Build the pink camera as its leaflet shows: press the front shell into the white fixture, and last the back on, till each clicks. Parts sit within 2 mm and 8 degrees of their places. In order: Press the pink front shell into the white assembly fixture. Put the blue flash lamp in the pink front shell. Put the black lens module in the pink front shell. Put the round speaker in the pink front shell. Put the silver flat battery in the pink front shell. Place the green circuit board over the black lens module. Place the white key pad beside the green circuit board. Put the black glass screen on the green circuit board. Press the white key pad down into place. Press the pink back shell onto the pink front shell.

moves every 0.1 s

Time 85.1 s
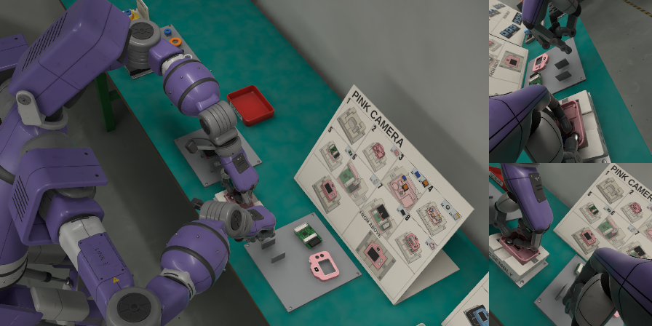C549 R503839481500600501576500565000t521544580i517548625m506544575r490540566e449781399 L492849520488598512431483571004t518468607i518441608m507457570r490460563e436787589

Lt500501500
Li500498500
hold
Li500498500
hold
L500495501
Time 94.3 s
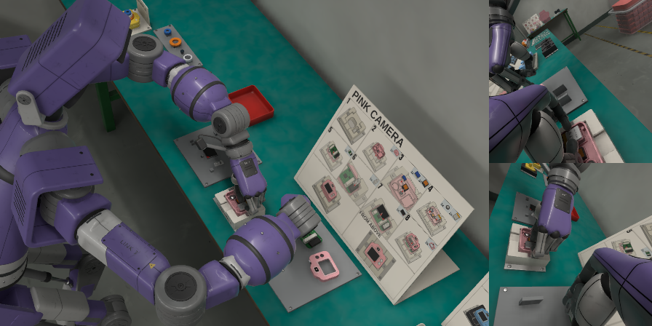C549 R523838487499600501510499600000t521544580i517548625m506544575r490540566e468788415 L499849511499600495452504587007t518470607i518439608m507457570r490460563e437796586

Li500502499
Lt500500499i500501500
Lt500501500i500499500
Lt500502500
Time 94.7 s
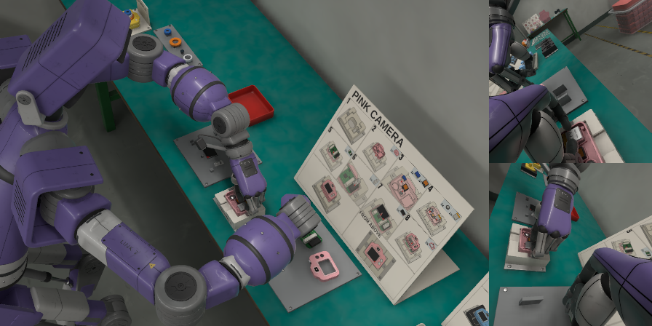C549 R523838487499600501510499600000t521544580i517548625m506544575r490540566e468788415 L499849511499600495452504587007t518470607i518439608m507457570r490460563e436796586

Lt500503501i500497500
Lt500501500i500496500m500500502r500500501
Li499497500m500500503r500500502
hold
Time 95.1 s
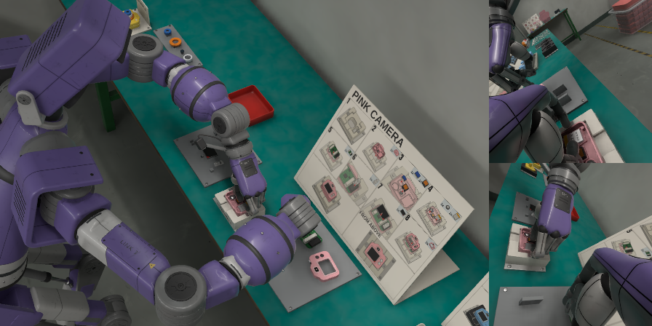C549 R523838487499600501510499600000t521544580i517548625m506544575r490540566e468788415 L499849511499600495452504587011t518472607i518435608m507457572r490460564e436796586

Lr500500502
hold
L500499500
L501493500
L502488501m500500501
L505487503
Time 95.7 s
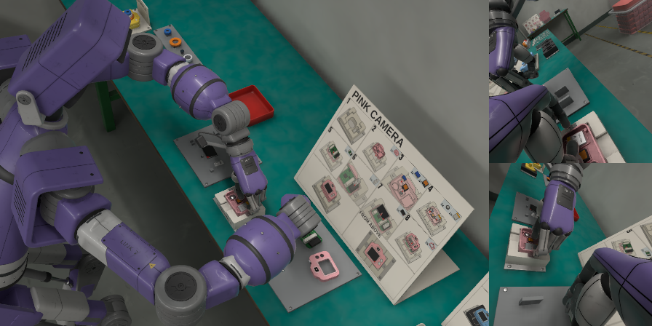C549 R523838487499600501510499600000t521544580i517548625m506544575r490540566e468788415 L499846512499600495452504587011t518471607i517435608m507457573r490460566e437794586

L509490505i500500499
L508494504
hold
hold
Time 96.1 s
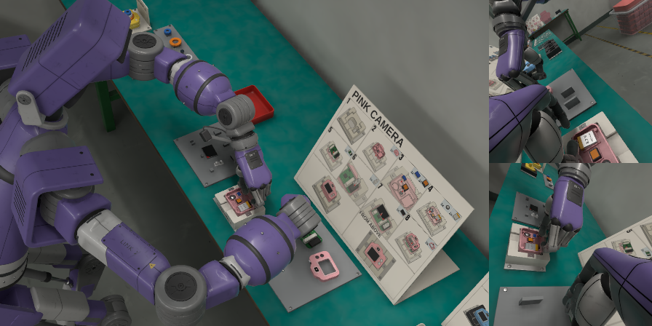C549 R523838487499600501510499600000t521544580i517548625m506544575r490540566e468788415 L502843513498600495452504587011t518471607i517435607m507457574r490460566e437793586

hold
L496494509501495500500e496489512
L493488519501489500500
L490488529501485500500
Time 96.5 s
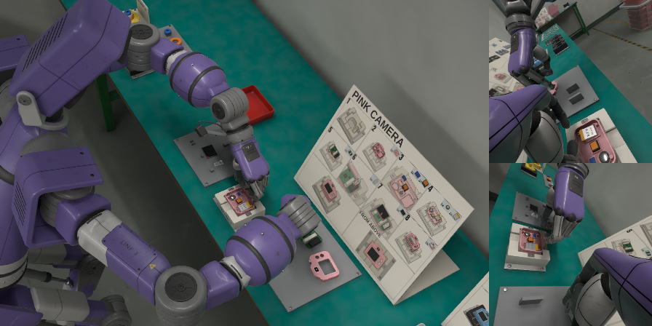C549 R523838487499600501510499600000t521544580i517548625m506544575r490540566e468789415 L500840518499600496443503582011t518471607i517435607m507457574r490460566e435790590

R499499502 L488492534501483500500
R492500508504499499500 L487493537501482500500
R483501515508498499500 L487494537501482500500
R476501521512498499500 L486495536501483500500e478487526
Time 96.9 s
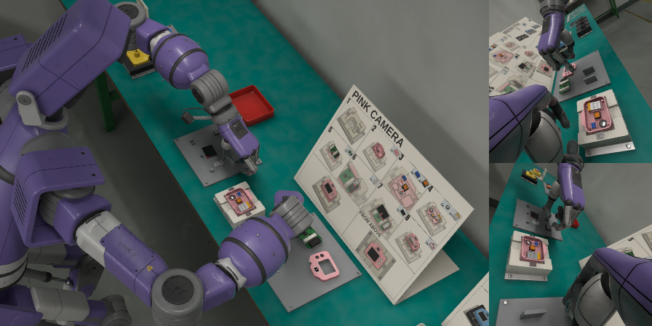C549 R519838492501600508508492599000t521544580i517548625m506544575r490540566e467789414 L495837534501600497423502564011t518471607i517435607m507457574r490460566e427785604

R472501526515498499500 L487494537502483501500
R470502528516498499500 L487494537501483501500
R469504528516497500500 L488495536501483501500
R471506527516497500500 L489496530501485501500
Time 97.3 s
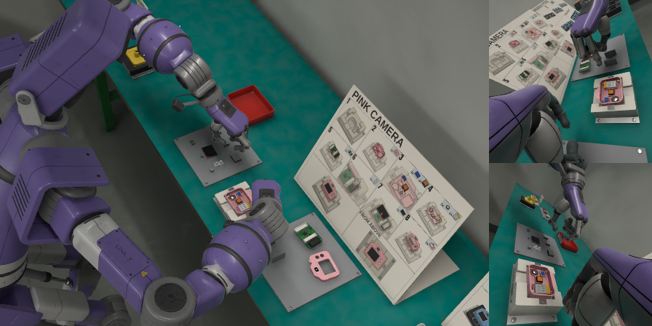C549 R506839505501595531504469595000t521544580i517548625m506544575r490540566e463790410 L489835549500600499410501543011t518471607i517435607m507457574r490460566e417781614

R474509524515498500500 L492497524501488501500
R484512515510499500500 L496498513501494500500
R492514507505499500500 L498499505501498500500
R498511502
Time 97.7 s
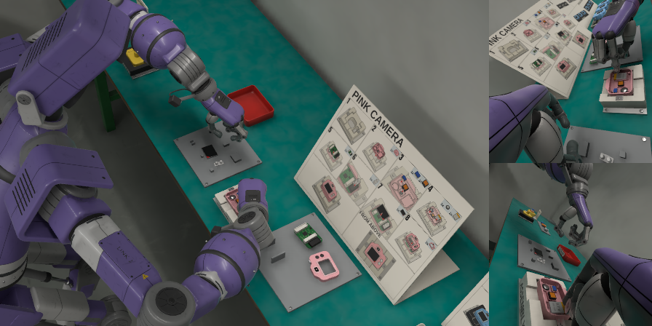C549 R500844511501591542502458591000t521544580i517548625m506544575r490540566e461793409 L488834554500600500407500536011t518471607i517435607m507457574r490460566e413780617

R500507500501500500500
R500504500
R500503500
R499503500
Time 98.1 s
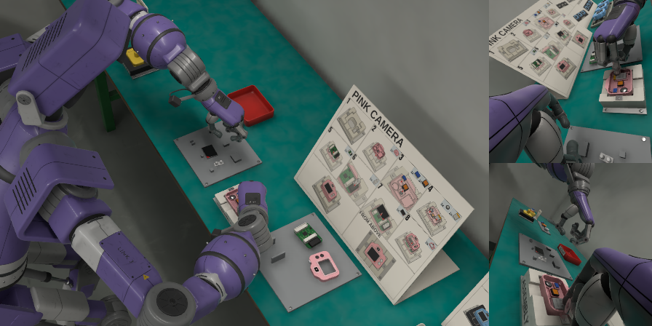C549 R500845511501590543502457590000t521544580i517548625m506544575r490540566e461794410 L488834554500600500407500536011t518471607i517435607m507457574r490460566e413780617

R498503500
R498502500
R498502499
hold
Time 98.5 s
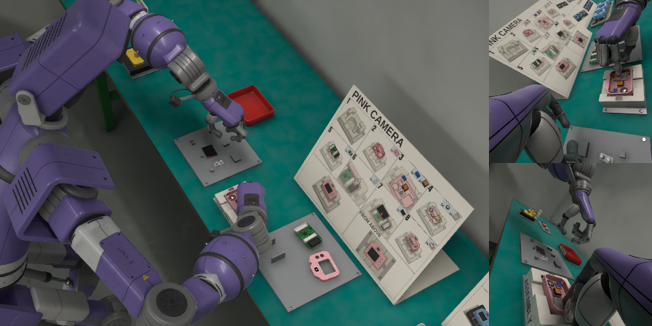C549 R499846511501590543502457590000t521544580i517548625m506544575r490540566e461794409 L488834554500600500407500536011t518471607i517435607m507457574r490460566e413780617

hold
hold
R500493500
R501487499
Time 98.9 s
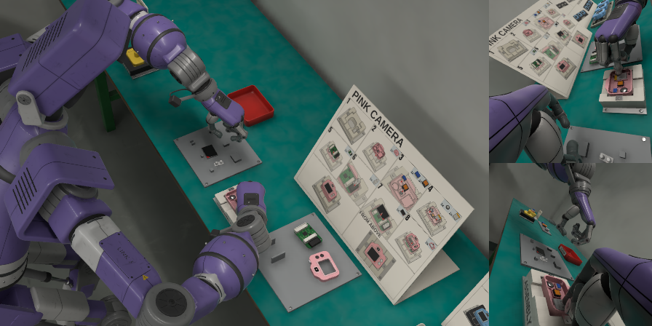C549 R499844511501590543502457590000t521544580i517548625m506544575r490540566e461794409 L488834554500600500407500536011t518471607i517435607m507457574r490460566e413780617

R507485494496501500500
R513488488492501500500
R521491482489502501500
R526494477487502501500
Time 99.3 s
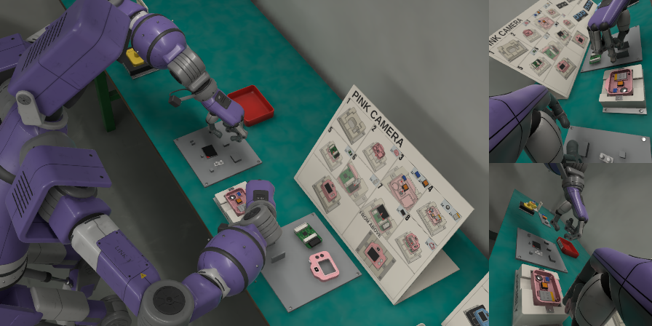C549 R504840505501594534504466594000t521544580i517548625m506544575r490540566e461791409 L488834554500600500407500536011t518471607i517435607m507457574r490460566e413780617

R528495475486502501500e508492506
R529495475485502501500e510492508
R528496476485502500500e510497510 Le501496500
R526497477486502500500
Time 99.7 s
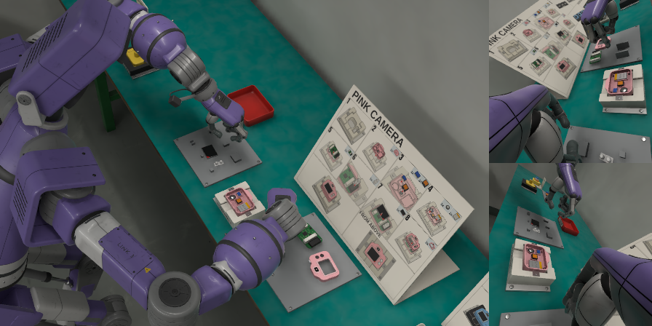C549 R518838493500599511507489599000t521544580i517548625m506544575r490540566e465789412 L488834554500600500407500536011t518471607i517435607m507457574r490460566e413780617

R522498480488502501500
R517498486491502501500
R509499493
hold
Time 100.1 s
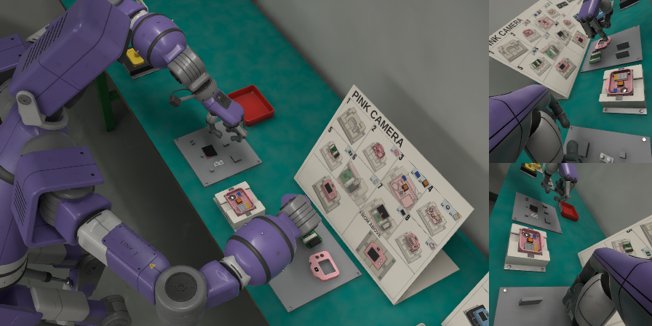C549 R523838487499600501510499600000t521544580i517548625m506544575r490540566e468789415 L488834554500600500407500536011t518471607i517435607m507457574r490460566e413779617

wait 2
Rt500500502i500503501
Rt499498518i498517504
Rt497481538i498533504
Rt495458541i498544501
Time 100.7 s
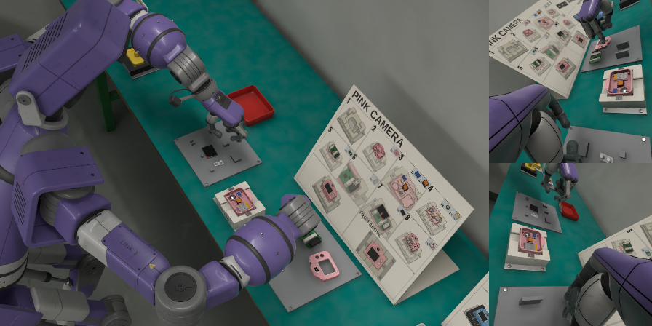C549 R523838487499600501510499600000t521544591i516557627m506544575r490540566e468789415 L488834554500600500407500536011t518471607i517435607m507457574r490460566e413779617

Rt495448525i500540497
Rt497461506i500524496
Rt499482498i500514496
Rt500493498i500506498
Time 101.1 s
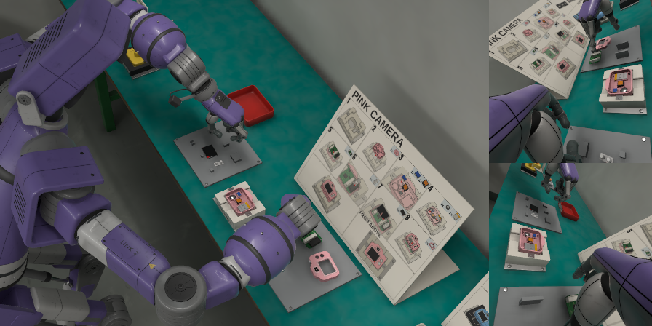C549 R523838487499600501510499600067t515491624i515603625m506544575r490540566e468789415 L488834554500600500407500536011t518471607i517435607m507457574r490460566e413779617

hold
hold
R508502505500492500500t500506501i500498501
R515504510500485500500t500512501i500492501
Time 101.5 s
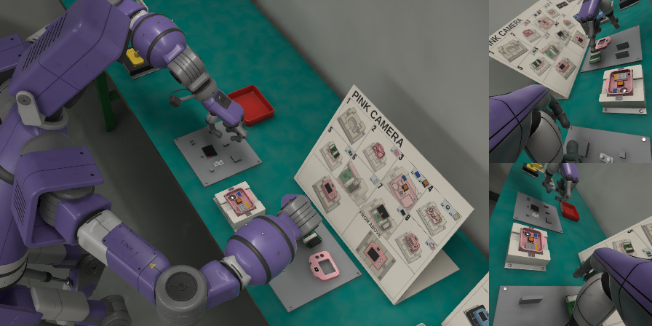C549 R523838487500600501508499600071t515488623i515604624m506544575r490540566e470790417 L488834554500600500407500536011t518471607i517435607m507457574r490460566e413779617

R518504513500481500500t500515500i500488501
R518504512500481500500t500513496i500488497
R517505512499481500500t500512489i500489491 L500500500
R517507512499481499500t500512484i500489484
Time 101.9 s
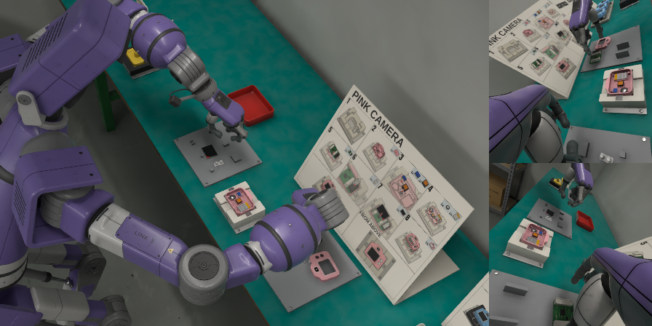C549 R532840493499600501478499598043t516508620i515587622m506544575r490540566e479793432 L488834554500600500407500536011t518471607i517435607m507457574r490460566e413779617

R517510512500481499500t500507489i501490485
R515512510500481500500t500505492i500497492
R511515507499482500500t500501499i500500501
R507516505499484499500t500506498i500497501m500500498r500500498
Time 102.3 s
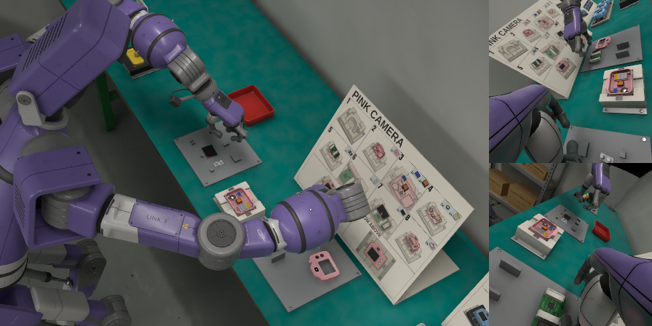C549 R537844497499600501455498589031t516516608i516579608m506544575r490540566e486794452 L488834554500600500407500536011t518471607i517435607m507457574r490460566e413779617

R503511502499490499500t499500500i500498499m500500499r500500499
Rt500505500i501494497m500500498r500500498
R500500499t500498499i500501498m500500501r500500501
R500500500500500500500
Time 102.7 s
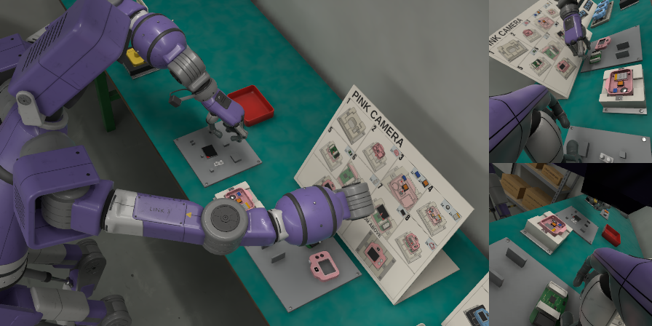C549 R539848497500600500444500583025t516519608i516575608m506544573r490540565e487794458 L488834554500600500407500536011t518471607i517435607m507457574r490460566e413779617

hold
hold
R495505497
R490510494
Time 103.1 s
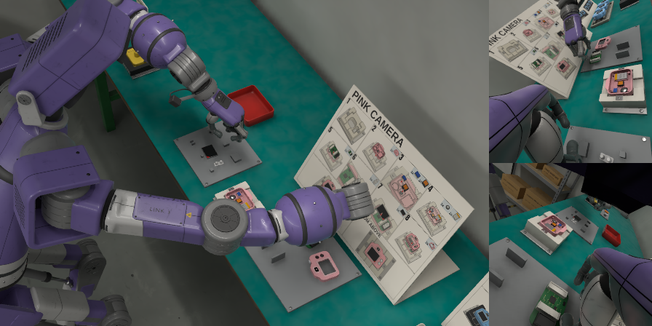C549 R538848497499600500444500583029t516517607i516577608m506544574r490540566e487795457 L488834554500600500407500536011t518471607i517435607m507457574r490460566e413779617

R492513495
R497512498e498503495
R499508500
hold
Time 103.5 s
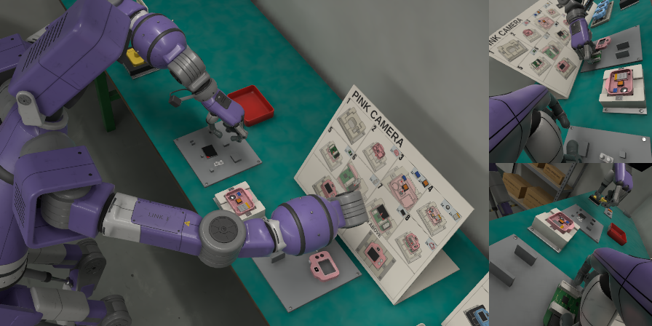C549 R536853496499600500444500583029t516517607i516577608m506544574r490540566e486797453 L488834554500600500407500536011t518471607i517435607m507457574r490460566e413779617

hold
Rt501505500i501495500
hold
Ri501495500
Rt500501500i500499500
Rt500504498i501494498m500500499r500500499
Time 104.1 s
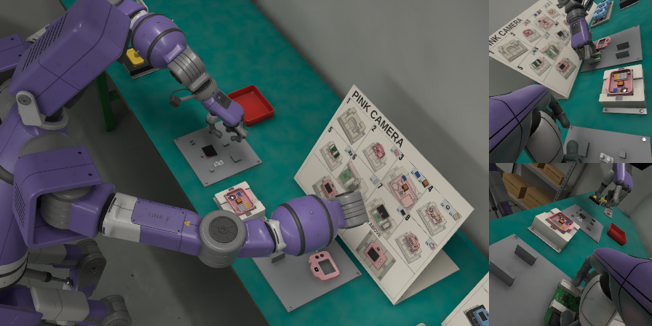C549 R536853496499600500444499583024t517520607i517574608m506544574r490540566e486797453 L488834554500600500407500536011t518471607i517435607m507457574r490460566e413779617

Rt500511497i501488496m500500497r500500497
Rt501516495i503484493
Rm500500497r500500497
Rm500500497r500500497
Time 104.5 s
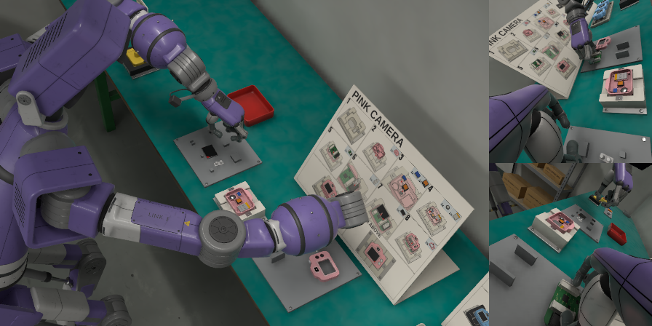C549 R536853496499600500444499583024t517520607i517574608m506544571r490540563e486797453 L488834554500600500407500536011t518471607i517435607m507457574r490460566e413779617

Rm500500497
R500497500m500500497r500500497
R500489500
R500487500m500500497r500501497
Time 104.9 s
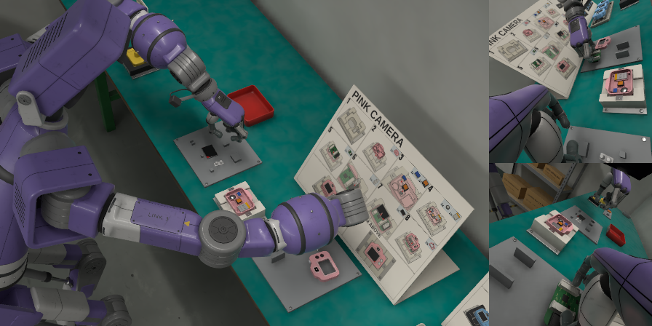C549 R536850496499600500444499583024t517520607i518574608m506544567r490540559e486796452 L488834554500600500407500536011t518471607i517435607m507457574r490460566e413779617

R500492500
Rm500500497r500501498
hold
Rm501501498r500501498
R497493502500501500500
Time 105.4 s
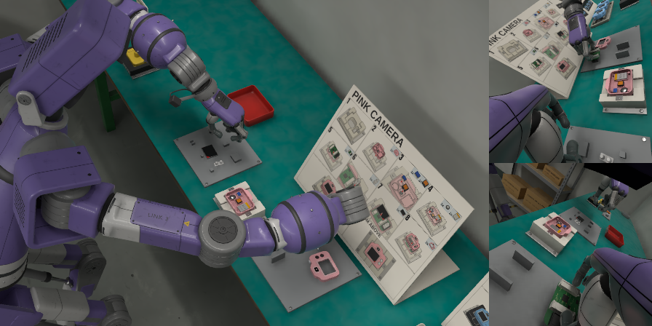C549 R536849496499600500444499583024t517520607i518574608m506544564r490542557e486795452 L488834554500600500407500536011t518471607i517435607m507457574r490460566e413779617

R492480505500502500500
R482475510500502500500
R468480517499503500500
R458490522499503501500e490497470
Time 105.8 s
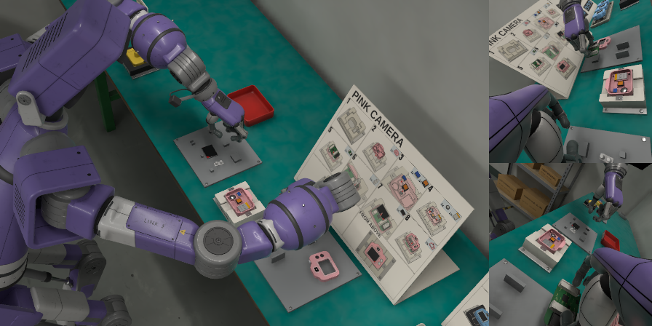C549 R528841500500600499447501585025t517520607i518574608m507545563r490542556e483793443 L488834554500600500407500536011t518471607i517435607m507457574r490460566e413779617

R454496524500503501500
R453500524501503501500
R454502524501503502500
R456504523500503502500
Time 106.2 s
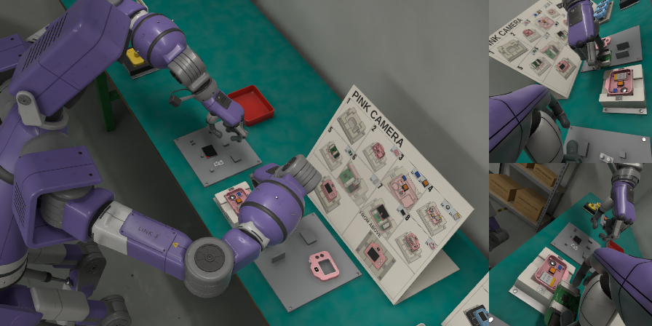C549 R509840510499600499451501587025t517520607i518574608m507545563r490542556e480794434 L488834554500600500407500536011t518471607i517435607m507457574r490460566e413779617

R461506521500503501500
R470510516
R483513509501501501500
R494512504
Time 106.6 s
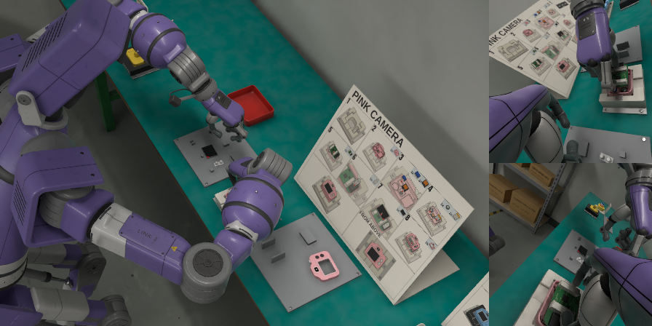C549 R496844517499600499454501589025t517520607i518574608m507545563r490542556e479796432 L488834554500600500407500536011t518471607i517435607m507457574r490460566e413779617

R498507501
hold
hold
R500499500500501500500
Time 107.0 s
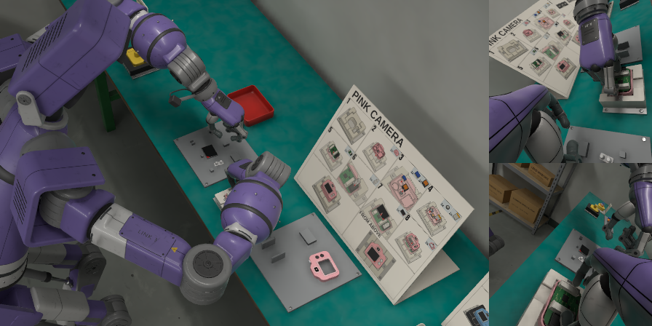C549 R496846517498600499454500589025t517520607i518574608m507545563r490542556e479797432 L488834554500600500407500536011t518471607i517435607m507457574r490460566e413779617

hold
R500499500
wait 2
R500501500
R500503500
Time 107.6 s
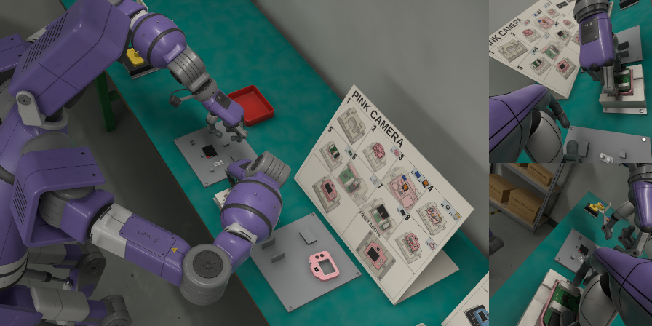C549 R496846517498600499454500589025t517520607i518574608m507545563r490542556e478797432 L488834554500600500407500536011t518471607i517435607m507457574r490460566e413779617

R500505500
R500504500e500498499
R500502500500501500500
hold
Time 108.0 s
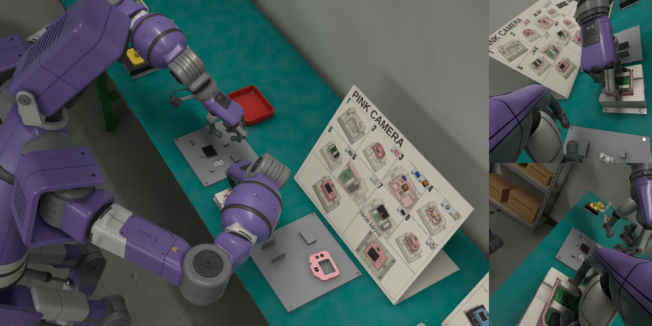C549 R496847517498600499455500589025t517520607i518574608m507545563r490542556e478796432 L488834554500600500407500536011t518471607i517435607m507457574r490460566e413779617

hold
Rt502513496i501488496r500501500
Rt500504499i500496499r500501500
Rt500499500i500501500r500499500
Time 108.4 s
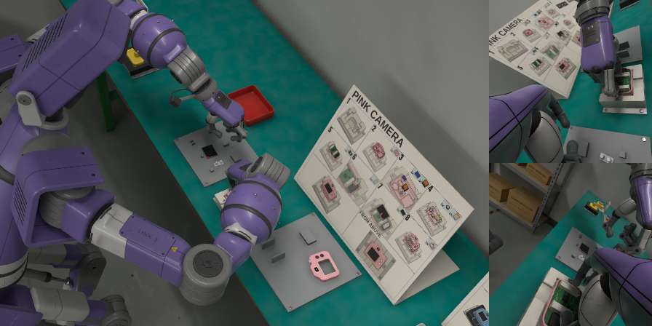C549 R496847517498600499455500589025t517520607i517574608m507545563r490543556e478796432 L488834554500600500407500536011t518471607i517435607m507457574r490460566e413779617

Rr500499500
Rt499497500i500503500
Rm500499503r500499503
Ri499502500m500499506r500499505
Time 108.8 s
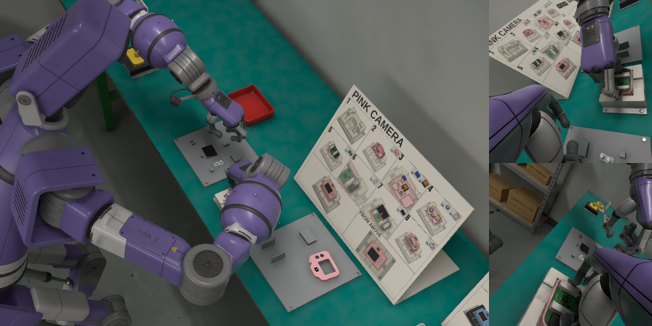C549 R496847517498600499455500589029t516517607i517576608m507544565r490541557e478796432 L488834554500600500407500536011t518471607i517435607m507457574r490460566e413779617

Rm499500506r500498506
Ri499500500m499500506r500499506
R500495500t500501499m499499505r500500505
R501489499m500499504r500500504
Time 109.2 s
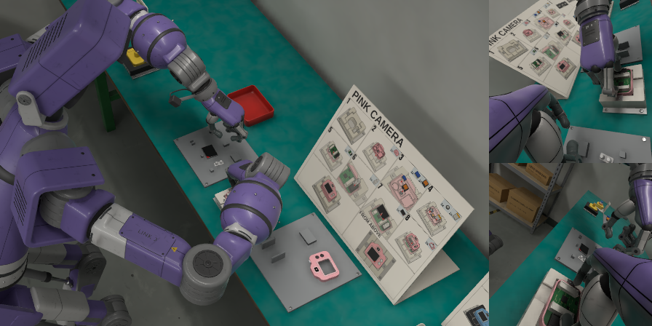C549 R496846517498600499455500589028t516517607i516577608m506544573r490540564e478796432 L488834554500600500407500536011t518471607i517435607m507457574r490460566e413779617

R508484491500505500500
R517483481500511500500
R525488472500516499500
R530492467500518499500
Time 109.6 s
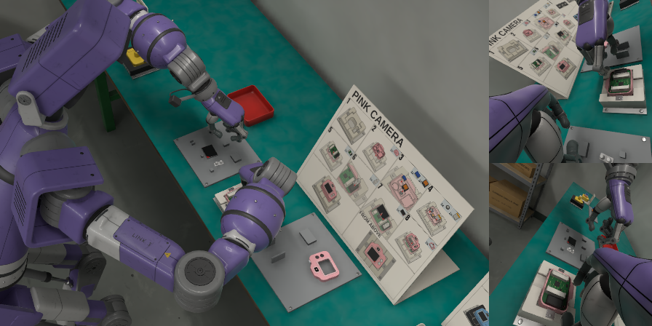C549 R504840509499600499471500596027t516518606i516577608m506543574r490540566e476793426 L488834554500600500407500536011t518471607i517435607m507457574r490460566e413779617

R532495465500518500500
R533497465501518500500e488492482
R531498467500517499500e489491484
R529498468500517499500
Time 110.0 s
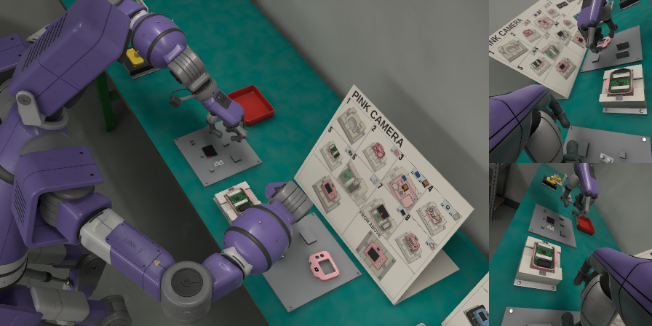C549 R517838494499600500497500600027t516518606i516577608m506543574r490540566e471790418 L488834554500600500407500536011t518471607i517435607m507457574r490460566e413779617

R524498473500514499500
R518498481500510499500
R510499490
R503500496500502500500
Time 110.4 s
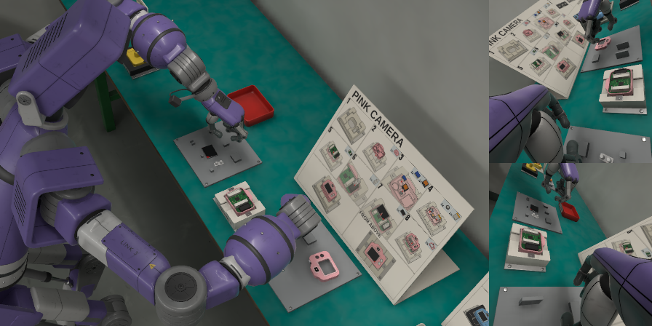C549 R523838487500600501509499600027t516518606i516577608m506543574r490540566e468789415 L488834554500600500407500536011t518471607i517435607m507457574r490460566e413779617

hold
R500500500
L500501500500501500500t499498499i500502500
L500505500500508500500i500501500m500500499
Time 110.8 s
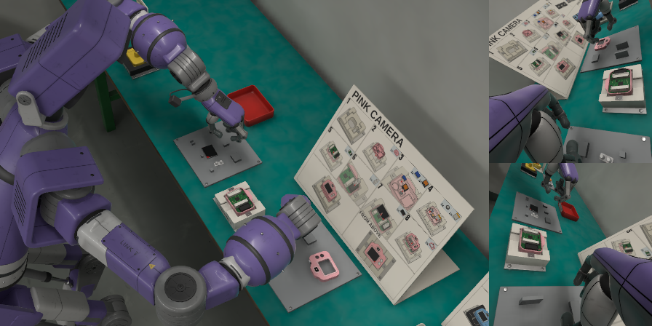C549 R523838487500600501510499600027t516518606i516577608m506543574r490540566e468789415 L488835554500600500407500538010t518471606i518436607m507457574r490460566e413779617

L499511499500515500500i500501500m500500501
L498513499500518500500i500501500m500499500
L499514499500519500500m500500501
L499513499500519500500m500500499
